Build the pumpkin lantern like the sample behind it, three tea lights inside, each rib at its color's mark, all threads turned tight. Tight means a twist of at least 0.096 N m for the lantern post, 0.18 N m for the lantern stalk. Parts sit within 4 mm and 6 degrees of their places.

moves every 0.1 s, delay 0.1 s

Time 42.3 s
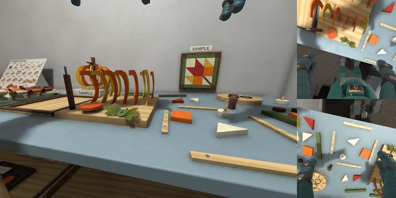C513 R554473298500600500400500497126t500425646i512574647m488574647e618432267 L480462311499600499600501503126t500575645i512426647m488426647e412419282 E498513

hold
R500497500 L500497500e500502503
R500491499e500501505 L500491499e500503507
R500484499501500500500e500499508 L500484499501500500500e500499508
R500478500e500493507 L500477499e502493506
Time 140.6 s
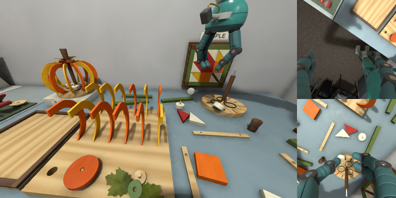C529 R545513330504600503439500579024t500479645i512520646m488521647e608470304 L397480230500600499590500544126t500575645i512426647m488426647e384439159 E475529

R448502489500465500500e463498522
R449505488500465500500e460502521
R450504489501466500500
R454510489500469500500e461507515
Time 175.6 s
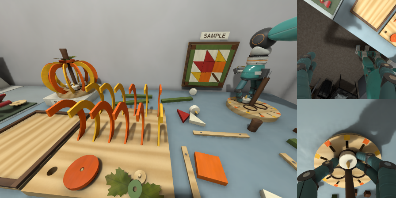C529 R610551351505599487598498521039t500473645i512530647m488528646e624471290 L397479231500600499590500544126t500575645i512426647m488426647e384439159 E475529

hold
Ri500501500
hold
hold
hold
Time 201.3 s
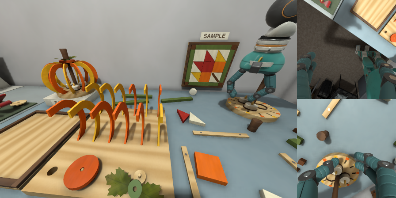C529 R578539328505600508433497575029t500477646i512523646m488524646e625447280 L394480232500600499591500542126t500575645i512426647m488426647e380439161 E475529

R436508486498498505500t500506500i500495500m500496500e475507534
R438511486497498505500t500506500i500495500m500496500
R441514488497498504500t500506500i500495500m500496500
R452519490498499504500t500505500i500495500m500496501
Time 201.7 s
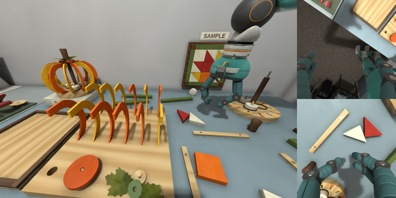C529 R551544323499600504431496573017t500484646i512517646m488520646e613451295 L394480232500600499591500542126t500575645i512426647m488426647e380439161 E475529

R470522494t500505500i500495500m500496501
R486518497t500505500i500495500m500496500
R496509499500499501500t500505500i500495500m500494500
R500502500t500505500i500495500m500494500
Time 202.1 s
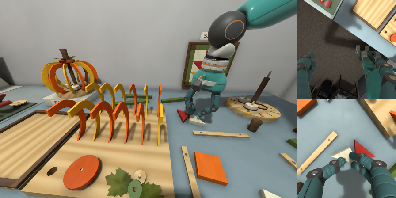C529 R544551322496600504430495571006t500490646i512512647m488515647e608456303 L397479230500600499590500544126t500575645i512426647m488426647e384439159 E475529

Rt500505500i500495500m500495500
Ri500495500m500494500
Ri500495500m500494500
Rm500494500
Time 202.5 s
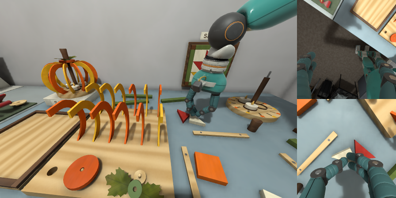C529 R544551322496600504430495571000t500495646i512506647m488509647e608456303 L397480231500600499590500544126t500575645i512426647m488426647e384439159 E475529

R501499501t500502499i500498499m500498499
Rt500504498i500497498m500497498
Rt500506497i500495498m500496498
Rt500508496i500494497m500495497
Rt500502499i500498500m500499500
R501501500
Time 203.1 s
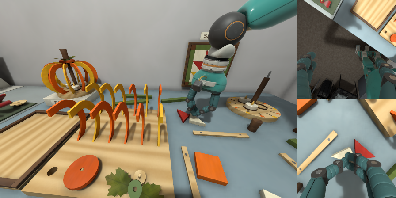C529 R544551322496600504430495571000t500497645i512504646m488505646e608456303 L397480231500600499590500544126t500575645i512426647m488426647e384439159 E475529

R501506501499501500500
R502510503i500498499
R501510502
R500508501
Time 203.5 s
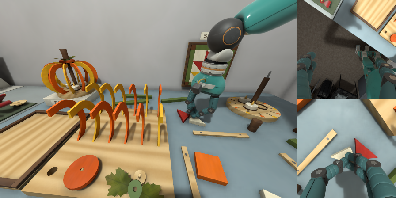C529 R544554322496600503432495573000t500496645i512505646m488506646e606457301 L394480232500600499591500542126t500575645i512426647m488426647e380439161 E475529

R500506500
R500504500m500499499
Rt500506498i500495498m500496498
Rt500509496i500492497m500493497
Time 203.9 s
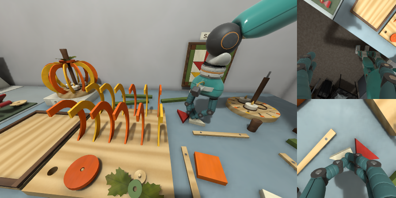C529 R543555322496600503432495573000t500496645i512505646m488505646e606458302 L394480232500600500591500542126t500575645i512426647m488426647e380439161 E475529

hold
Ri500493497
R502503500
R506503502500504500500i500494497
R511503506500510500500
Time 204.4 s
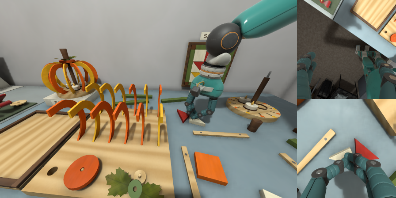C529 R544555322496600503432495573000t500498644i512504646m488505646e606458301 L394480232500600499591500542126t500575645i512426647m488426647e380439161 E475529

R514503508500515500500
R515503508500517500500
R515502508500519499500i500493497e505497496
R514502508500519499500t500508496i500494498e503496497
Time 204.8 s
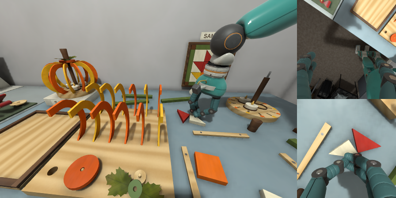C529 R549555325496600504450495586000t500498644i512503645m488505646e609457299 L394480232500600499591500542126t500575645i512426647m488426647e381439161 E475529

R513502508500519500500
R512499508500519500500t500507496
R512499507500519500500m500495498
R512499508500518500500
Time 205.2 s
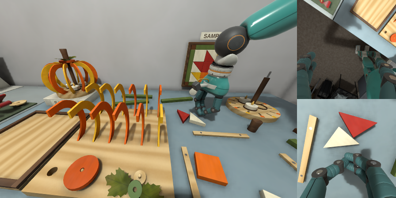C529 R553553330498600504475495597000t500498644i512504646m488505646e609454299 L393477232500600500590500543126t500575645i512426647m488426647e380436160 E475529

R513500508500515500500
R512500507500512499500t500502499i500498499m500499499
R507498504t500501500i500499500m500500499
R502494502501502500500t500500499m500500499 L500500500
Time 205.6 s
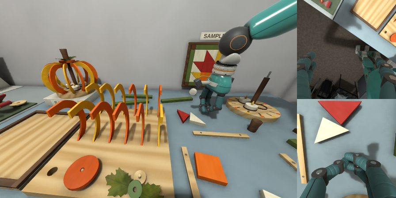C529 R558553333499600504496496600000t500497644i512504646m488505646e611454298 L393477232500600500590500543126t500575645i512426647m488426647e380436160 E475529

R500488501t500501500i500499500m500499500
R500484500t500501499i500499499m500499500
R500489500
hold
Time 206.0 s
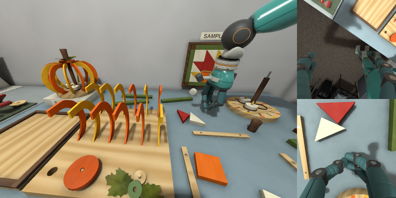C529 R558548333499600506497494600000t500496645i512504646m488506646e613451296 L393477232500600500590500543126t500575645i512426647m488426647e380436160 E475529

hold
hold
hold
R497493497499490500500t500498500i500502500m500501500
R494488494499480500500t500487501i500512501m500511501
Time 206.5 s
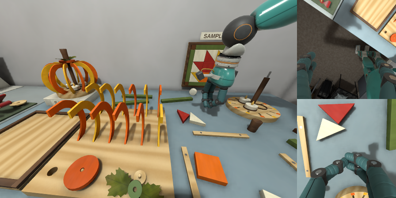C529 R557546333499600505491495599000t500496644i512505646m488506646e613451296 L393477232500600499590500543126t500575645i512426647m488426647e380436160 E475529

R492491493499472500500t500477501i500519501m500522501
R491497491499467499500t500474501i500525501m500524501
R489500491499465499500i500518500e496498504
R489500491499465500500e495498504
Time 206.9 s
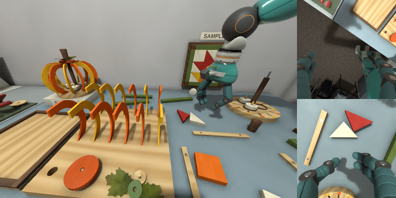C529 R556547329498600503447496585040t500471646i512527647m488528647e615453296 L396480233500600499591500542126t500575645i512426647m488426647e382439161 E475529

R489499491499464500500
R490498491500464499500
R490501491499465499500
R489501491499465499500
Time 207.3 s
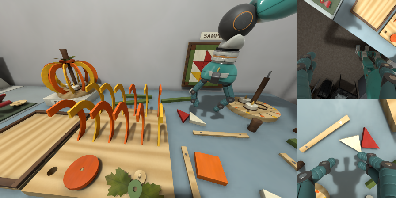C529 R551546324498600501411497546046t500468645i512531647m488531647e612453296 L394480232500600500591500542126t500575645i512426647m488426647e380439161 E475529

R490502491499464499500
R490502490500464499500
R490501491500465499500e492499506
R490502491500466499500
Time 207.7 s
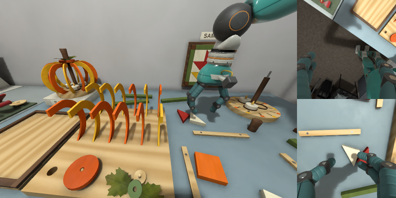C529 R547547321499600499400499492047t500468645i512531647m488531647e610454301 L397479230500600499590500544126t500575645i512426647m488426647e384439159 E475529

R492509493500473500500
R495515495500482500500
R497511498500491500500
hold
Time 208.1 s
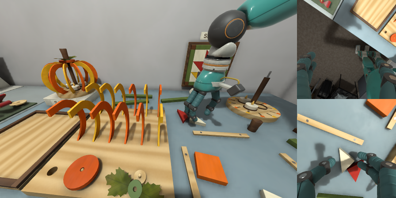C529 R545551319500600499407499463047t500468645i512531647m488531647e607456304 L397480231500600499590500544126t500575645i512426647m488426647e384439159 E475529

hold
hold
R500508500
R500516500
R500516500
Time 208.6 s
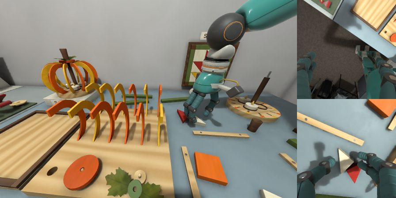C529 R544554318500600499406499465047t500468645i512531647m488531647e605458302 L394480232500600500591500542126t500575645i512426647m488426647e380439161 E475529

R500511500
R500507500
R500503501
R500501503
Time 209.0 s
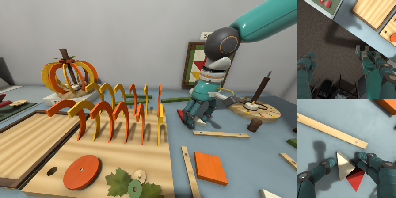C529 R544558319500600499407499464047t500468645i512531647m488531647e606460305 L397479230500600499590500544126t500575645i512426647m488426647e384439159 E475529

R501500506
R501500507
R500500507
R500500507
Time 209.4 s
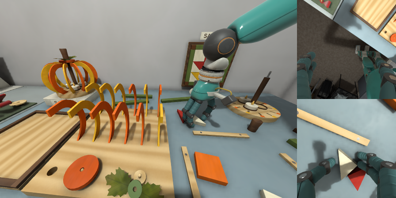C529 R545558321500600499407499464047t500468645i512531647m488531647e605460306 L397479231500600499590500544126t500575645i512426647m488426647e384439159 E475529

R501500507
hold
R500500502
hold
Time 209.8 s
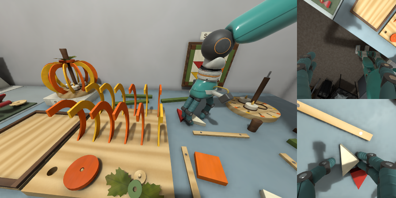C529 R545558324500600499407499464047t500468645i512531647m488531647e605460306 L397479231500600499590500544126t500575645i512426647m488426647e384439159 E475529

hold
Rt500504500i500496500m500495500
Rt500505500i500495500m500494500
Rt500505500i500495500m500494500
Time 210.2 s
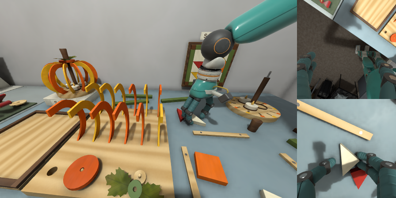C529 R545558324500600499407499464041t500470646i512529647m488528647e605460306 L397479231500600499590500544126t500575645i512426647m488426647e384439159 E475529

Rt500505500i500495500m500494500
Rt500505500i500495500m500494500
Rt500505500i500495500m500494500
Rt500505500i500495500m500494500
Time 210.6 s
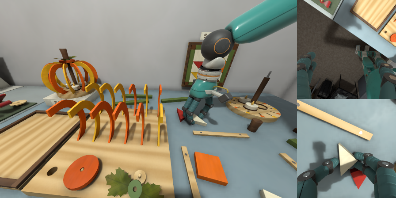C529 R545558324500600499407499464029t500476646i512523647m488522647e605460306 L397479231500600499590500544126t500575645i512426647m488426647e384439159 E475529

Rt500502500i500495500m500494499
Rt500502499i500498499m500497499
Rt500506498i500497499m500496498
Rt500510497i500495498m500494498
Ri500494498
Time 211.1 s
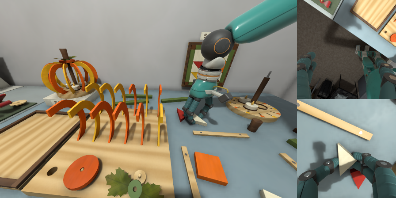C529 R545558324500600499407499464026t500477645i512521647m488520647e605460306 L397480231500600499590500544126t500575645i512426647m488426647e384439159 E475529

Ri500493498m500493498
Rt500509497
hold
hold
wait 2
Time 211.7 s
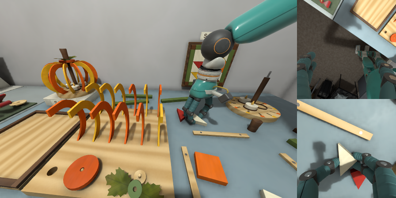C529 R545558324500600499407499464025t500478645i512521646m488520647e605460306 L397479231500600499590500544126t500575645i512426647m488426647e384439159 E475529

hold
hold
hold
R500498500
R500497500
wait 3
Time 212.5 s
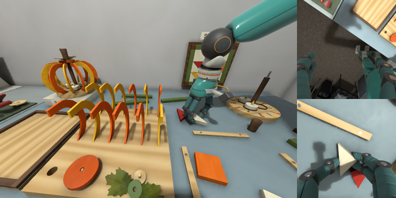C529 R545557324500600499407499464025t500478645i512521646m488520647e605459306 L397479230500600499590500544126t500575645i512426647m488426647e384439159 E475529

R506500504501506500500
R512500508501513500500
R515500509500518500500
R515500509500520500500e505495496
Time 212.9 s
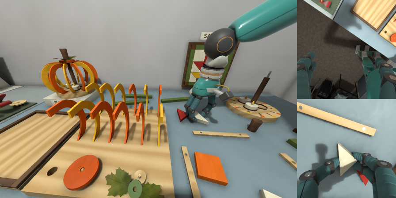C529 R549557326500600500402500480025t500478645i512521646m488520647e608459304 L397479230500600499590500544126t500575645i512426647m488426647e384439159 E475529

R515500510500522500500
R515500510500523500500
R514500509500522500500
R514500509500521500500
